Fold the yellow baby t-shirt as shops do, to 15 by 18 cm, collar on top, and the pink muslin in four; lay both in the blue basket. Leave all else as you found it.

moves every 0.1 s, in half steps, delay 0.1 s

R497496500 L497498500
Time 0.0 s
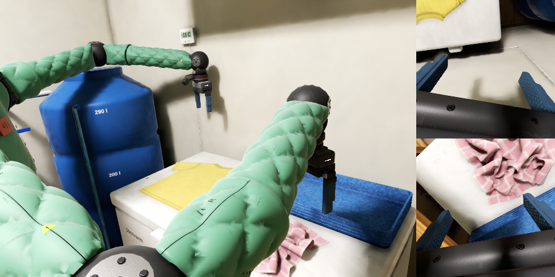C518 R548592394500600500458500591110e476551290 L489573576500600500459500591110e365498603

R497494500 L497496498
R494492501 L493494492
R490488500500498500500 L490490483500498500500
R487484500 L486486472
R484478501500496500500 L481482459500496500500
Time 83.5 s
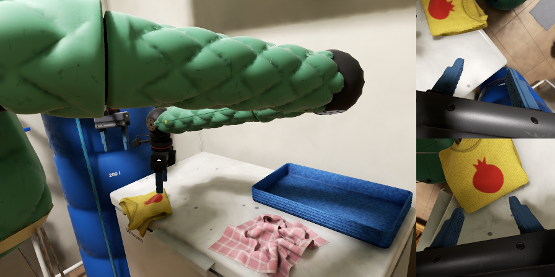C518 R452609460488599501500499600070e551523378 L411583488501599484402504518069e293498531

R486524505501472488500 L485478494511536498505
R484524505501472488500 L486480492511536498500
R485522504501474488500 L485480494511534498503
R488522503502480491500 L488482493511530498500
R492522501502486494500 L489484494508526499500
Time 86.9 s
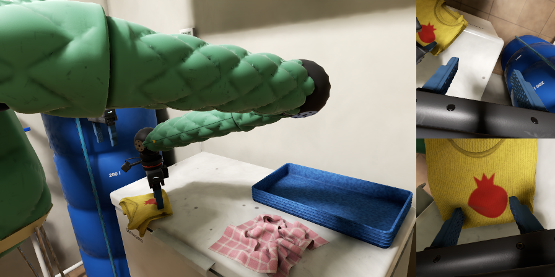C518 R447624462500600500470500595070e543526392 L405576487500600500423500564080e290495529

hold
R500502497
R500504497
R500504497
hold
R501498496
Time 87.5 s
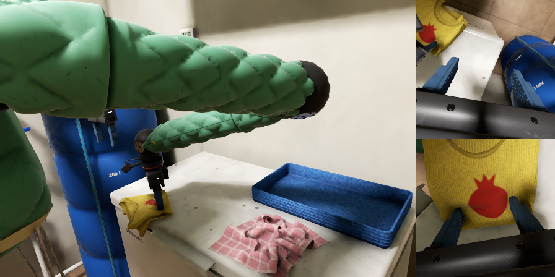C518 R447625462500600500470500595070e543527392 L405576487500600500423500564080e290495529

hold
hold
R500500497
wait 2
R501498498500498500500
hold
R504500501500498500500
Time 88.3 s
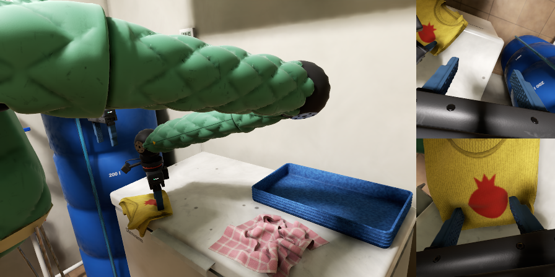C518 R447625462500600500469500595070e543527392 L405576487500600500423500564080e290495529

R508500503500496500500
R514498505500494500500
R517498507500492500500
R519500511500490500500
R520500513500488500500
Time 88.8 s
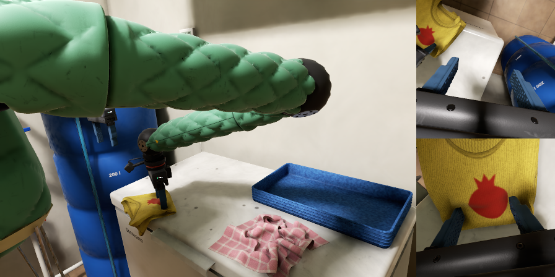C518 R449625464500600500465500594070e543526391 L405576487500600500423500564080e290495529

R523498512501488498500
R525498513503488500500
R523500512502488501500
R523498512500488500500
R525498513500488500500
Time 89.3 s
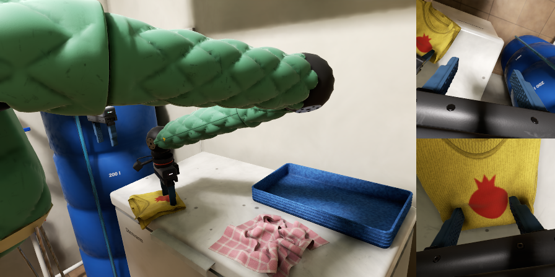C518 R456625468500600500455500589070e544523391 L405576487500600500423500564080e290495529

R522500514500488500500
R524498515501488498500
R524498515501488498500
R523498512500488500500
R523498512502488501500
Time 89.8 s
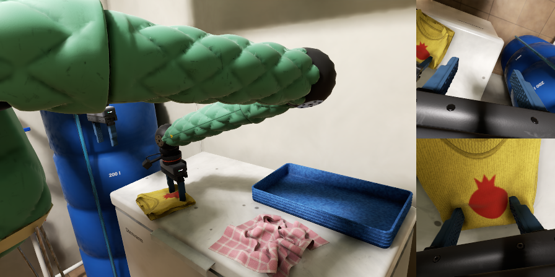C518 R462625472501600500444500583070e545521391 L405576487500600500423500564080e290495529

R523500512502488501500
R523500512500488500500
R522498514500488500500
R522498514501488498500 L500496497
R520500513501490498500
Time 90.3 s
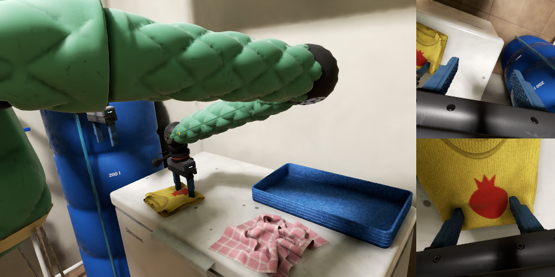C518 R468625477500600500435500576070e546519390 L405576487500600500423500564080e289495529

R517498510500492500500
R514498508500492500500
R511498506500494500500
R508498503502496501500
R506500502
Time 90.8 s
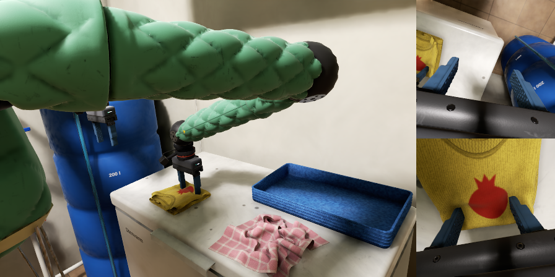C518 R473625480500600499429501571070e546518390 L405576487500600500423500564080e289495529

R503500500501498498500
hold
R500498497500500500500
hold
hold
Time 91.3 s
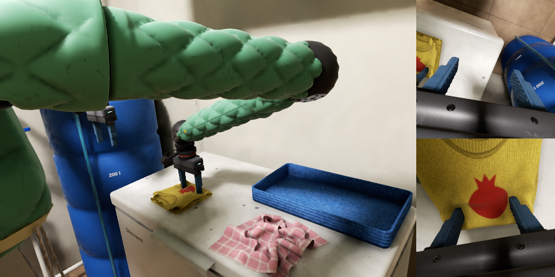C518 R474625480500600500428500570070e546518390 L405576487500600500423500564080e289495529

R500488497
R496474495
R493458490
R484446481502502501505
R469450467
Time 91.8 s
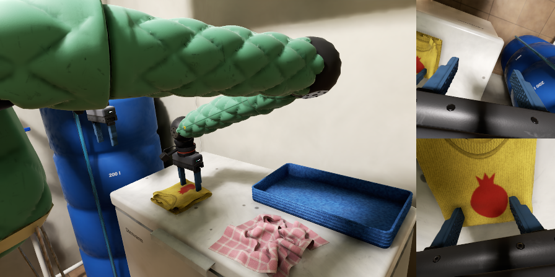C518 R473620480500600500428500570070e547515389 L405576487500600500423500564080e289495529

R457460453500500500510
R451464449
R449466448500500500504
R452468450
R456468455
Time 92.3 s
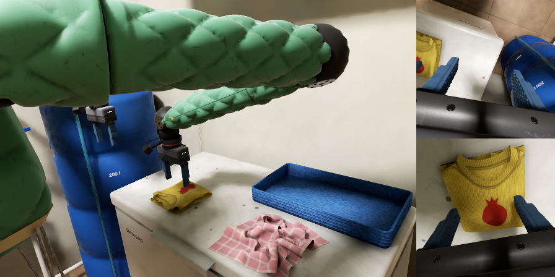C518 R462609468500600501429499570084e549510387 L405575487500600500423500564080e289495529

R468476466
R479484477e497494508
R490492487e496496509 Le509494504
hold
hold
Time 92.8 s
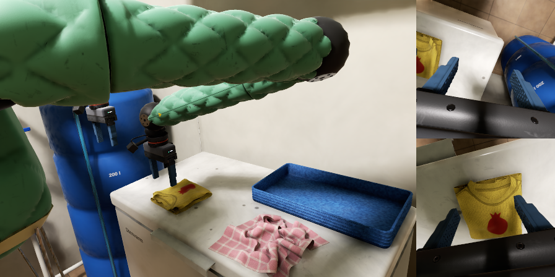C518 R455604461500600501429499570084e549508387 L405576487500600500423500564080e290494529

hold
R506504502
R512514511500500500496
R522526521500502500500
R530534530500504500500
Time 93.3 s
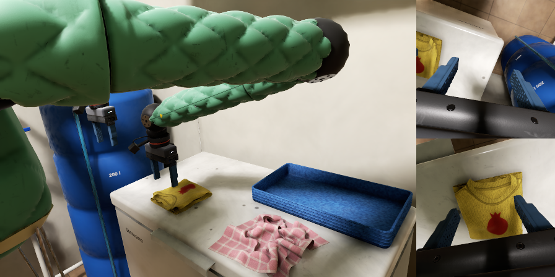C518 R456606462500600500429500570084e549509388 L405576487500600500423500564080e290494529

R534538535500504500496
R532540534
R527546525500502500496
R519548514
R510540507500500500500
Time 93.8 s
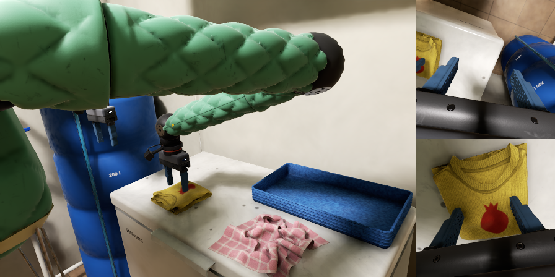C518 R464618471500600500431500572072e547515389 L405576487500600500423500564080e290494529

R503526502
R500512500501500498497
hold
R500498497500500500500
hold
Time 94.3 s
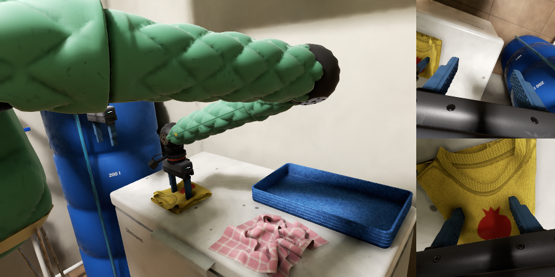C518 R465625473500600499431501572070e546519390 L405576487500600500423500564080e290494529

hold
hold
R500500497
R500502497
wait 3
R500502497
hold
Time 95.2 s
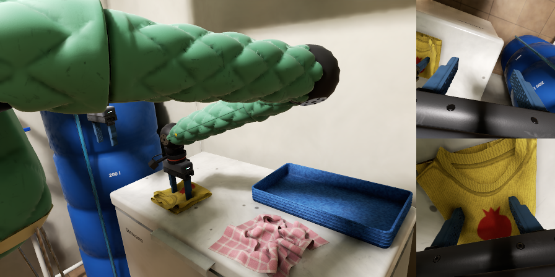C518 R465625473500600499431501572070e546520389 L405576487500600500423500564080e290494529

hold
hold
hold
R500502497
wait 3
R500500497500500500497
R500502497
hold
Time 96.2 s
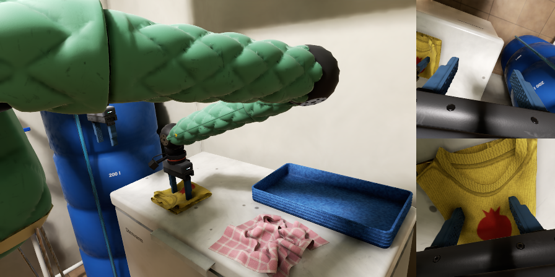C518 R465625473500600499431501572067e546520390 L405576487500600500423500564080e290494529

R501502496502500501497
hold
hold
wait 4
R500502497500500500497
hold
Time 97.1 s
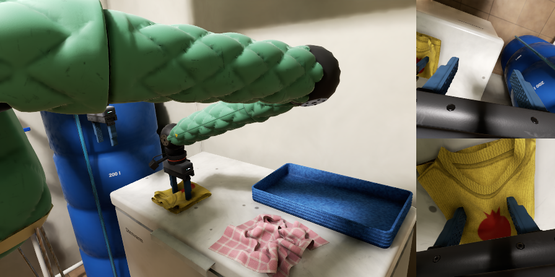C518 R465625473500600500431500572064e546520389 L405576487500600500423500564080e290494529

hold
R500500497500500500497
hold
R500502497500500500497
hold
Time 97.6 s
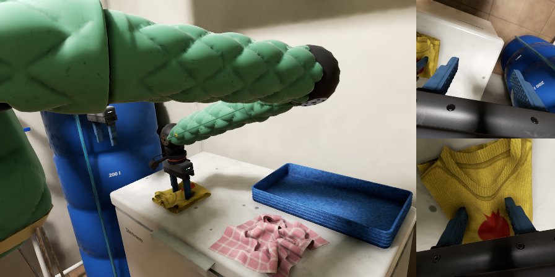C518 R465625473500600499431500572058e546520389 L405576487500600500423500564080e290494529

hold
R499502494500500500497
hold
R500502497500500500497
hold
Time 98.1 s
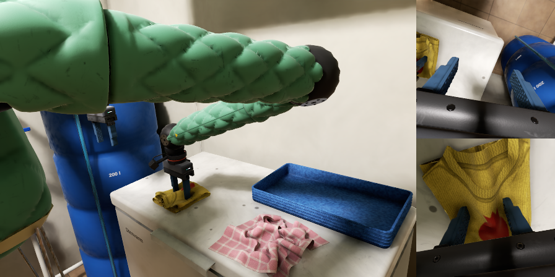C518 R465625473500600499431500573053e546520389 L405576487500600500423500564080e290494529

R498502496500500500497
hold
R500502497502500501497
hold
R501502496500500500497
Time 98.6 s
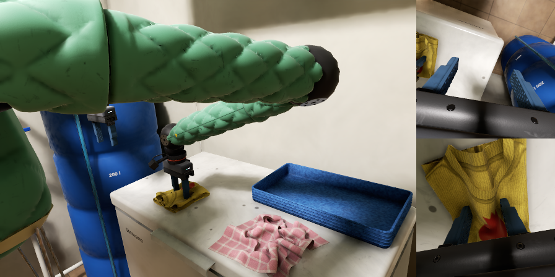C518 R465625473500600499431500573045e546520389 L405576487500600500423500564080e290494529

hold
R498502496500500500497
hold
R500502497500500500497
hold
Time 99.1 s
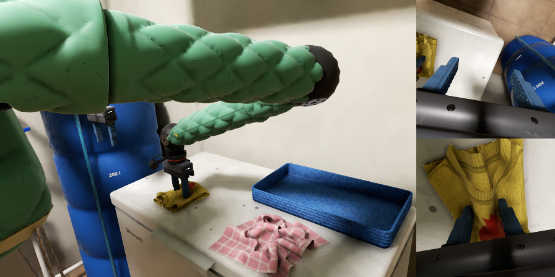C518 R465625473500600499431500573039e546520389 L405576487500600500423500564080e290494529

R498502496500500500497
hold
R501502496500498500497
hold
R500502497500500500497
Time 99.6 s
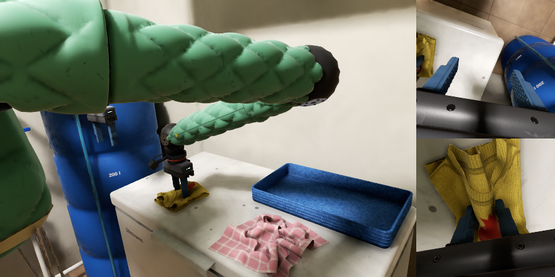C518 R465625473500600499431500572031e546520389 L405576487500600500423500564080e290494529

hold
R498502496500500500497
hold
R501502496500500500497
hold
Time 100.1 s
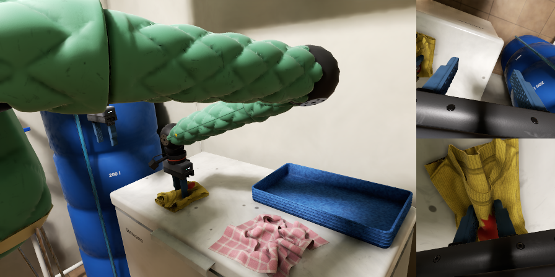C518 R465625473500600499431500572026e546520390 L405576487500600500423500564080e290494529

R498502496500500500497
R498502496
R501502496500500500497
hold
R500502497500500500497
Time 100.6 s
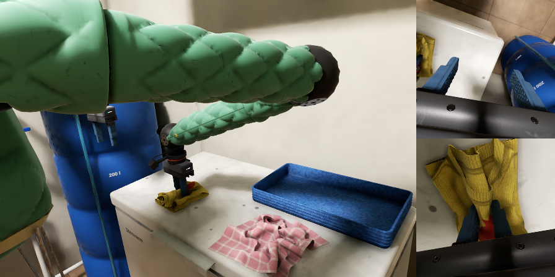C518 R465625473500600499431500572020e546520389 L405576487500600500423500564080e290494529

hold
R499502494500500500497
hold
R501502496500500500497
hold
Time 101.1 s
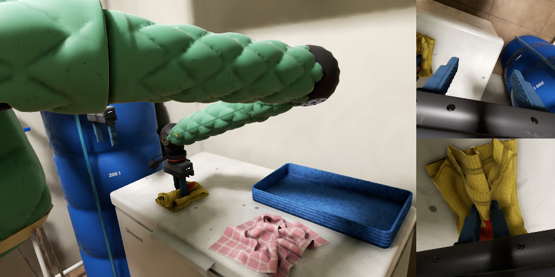C518 R465625473500600499431500572016e546520389 L405576487500600500423500564080e290494529

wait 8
R500496497
R500490497
R500478497
R500464497
R501456498503500500500
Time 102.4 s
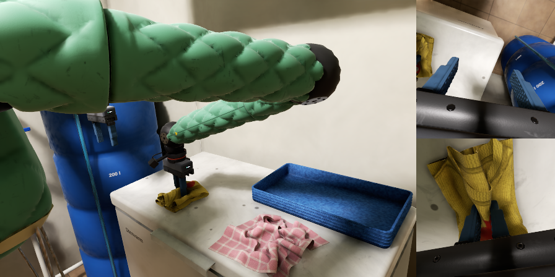C518 R465623473500600499431500572015e546519389 L405576487500600500423500564080e290494529

R503454500503500500497
R507456498
R514458498
R520458500
R522460501
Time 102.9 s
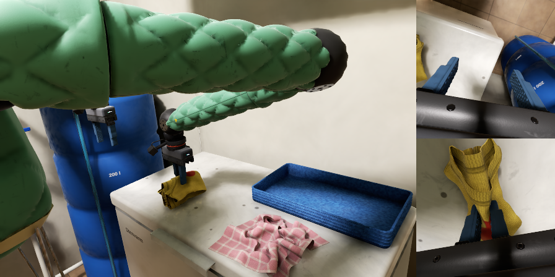C518 R467612473500600500431500572015e549512387 L405575487500600500423500564080e290494529

R520462500
R518466499
R516474499
R508486499
R504492498
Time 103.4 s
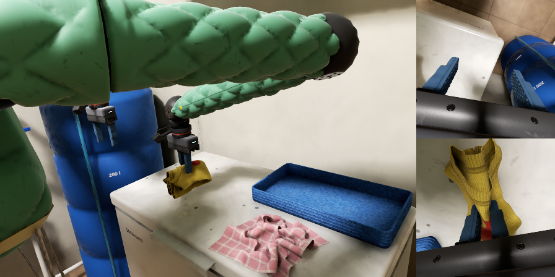C518 R472603474500600500431500572015e551507384 L405576487500600500423500564080e290494529

hold
hold
hold
hold
hold
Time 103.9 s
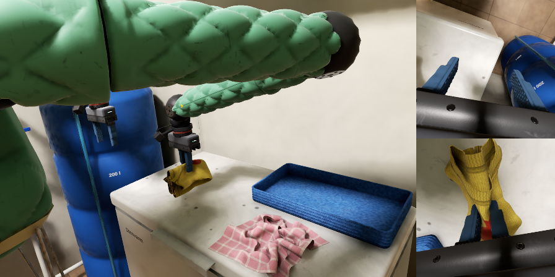C518 R473602474500600500431500572015e551506383 L405576487500600500423500564080e289494529

hold
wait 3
R502496497 L502498494
R506494495 L505498494500502500503
R512492494 L510496490
R517492490 L515494486501504498506
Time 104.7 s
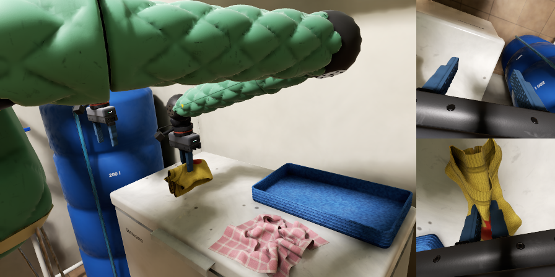C518 R474602474500600500431500572015e552506383 L406576486500600500423500564080e290494530

R524490488 L520494483501506498500
R530486487 L525496479503506500504
R537482487 L531496475503508500500
R542482484e512488474 L533494472502510497506
R547480480500498500500e514484471 L538492469502512497500
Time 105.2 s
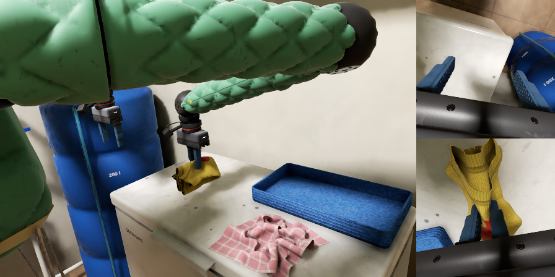C518 R482599471500600500431500572015e555504377 L412575482501600502427500569096e300493533

R554478478 L545492463502512497507e575496520
R559476477 L550494462502514497500e586492519
R565470476 L555490459504516495507e589490518
R567480473 L555494456504516495500e588496515
R569482474 L557492457504516495500e592494511
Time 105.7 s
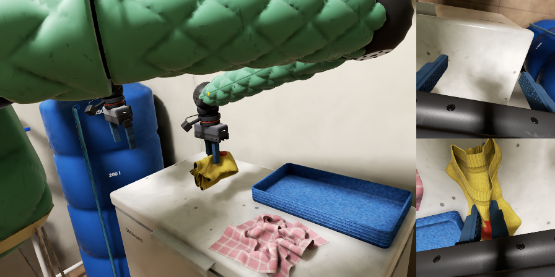C518 R498594466500600500430500572015e560498364 L426574472505600504437500578110e320491539

R569486474 L559494461502514497500
R569494471500498500500 L559500464501512496500
R567498470 L559504467502512494500
R570496470 L562504466502512494500
R570496470 L562502466501512496500
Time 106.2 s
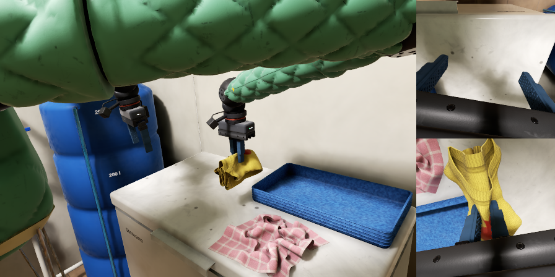C518 R517592459500600500430500571015e564496349 L443574463510599506448500585110e344490541

R571498471 L564502468501512496500e582502493
R570498470 L562504466502512494500e578502493
R569496471 L561502468502512494500e576506489
R567496473500500497500 L559502467502512494500
R567498473 L558504468502512494500
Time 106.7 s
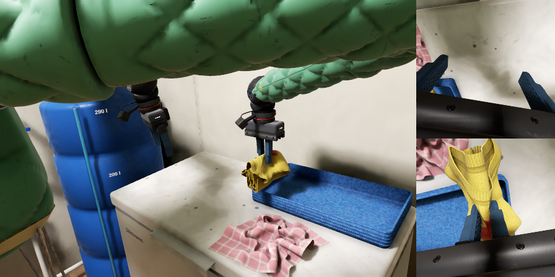C518 R538592452500600500430500571015e566496336 L461575455514599506458501591110e366491539

R566498472 L560504470502512494500
R569496471 L561502468502512494500
R567496473500498500500 L560502470501512496500
R567496473e500502483 L558502468501512496500e561504481
R567496473e501502486 L558502468502512494500
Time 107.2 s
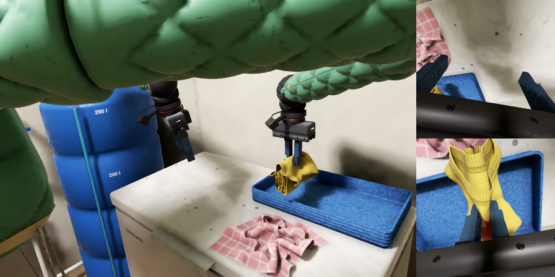C518 R557592444500600500429500570015e567496325 L478577446519598505469501595110e385493535

R566494474e501508486 L559502471500510493500
R566494474e500506490 L560502470500512493500
R567496473e500508493 L558504468502512494500
R566496474e501508496 L557502470502512494500
R565498473e500510497 L557502470501512496500
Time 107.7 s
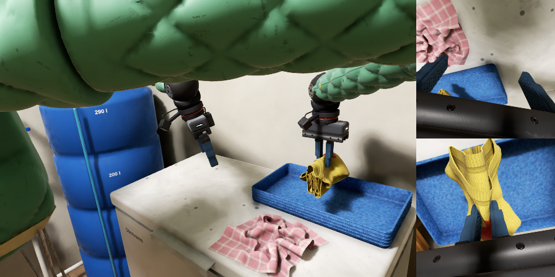C518 R577592437500600500429500570015e567496317 L495579438524597504479501598110e401494529

R559508474e500512503 L556502472501510496500
R548520478 L549502474501510496500
R539524484 L541500478501508496500
R535522486 L537500480501508496500
R527518487 L530500483501506496500
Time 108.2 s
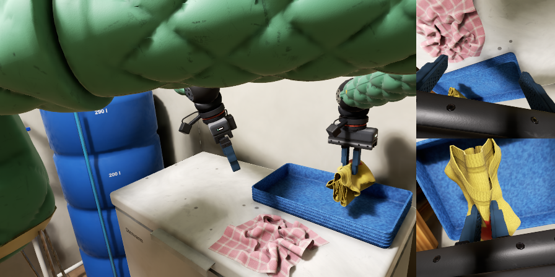C518 R592597431500600500429500570015e567498314 L510580431528596503489500599110e413495522

R523514489 L525500486501506496500
R520512490 L520498487
R513508492 L514498491501504498500
R506504495 L509498494
R504500498 L505498496
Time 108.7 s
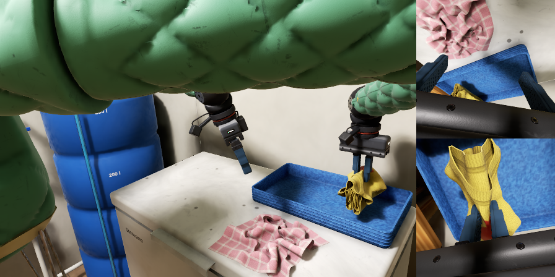C518 R598601429500600500429500570015e567500313 L517581428530595502494500600110e419496519

R501498498
hold
hold
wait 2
R494496501 L494496501
R493494502
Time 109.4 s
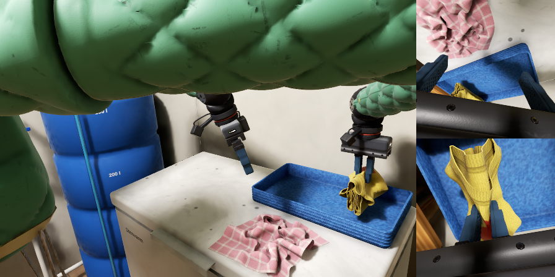C518 R599602428500600500429500570015e567501313 L518581428530595502494500600110e420496518

hold
hold
hold
hold
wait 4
R497498500498500503500
